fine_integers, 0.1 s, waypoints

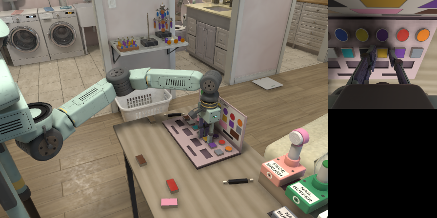R 792 -211 877, -1 0 -100, -22 -97 0, 33. Base. Camera 202 -755 1492, 49 70 -52, 81 -59 -3
79179,-21114,87706,31194,-3536,-104,3308,0,0,0

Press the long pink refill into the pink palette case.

79186,-21101,89668,31200,-3617,-130,3312,-12,17,3
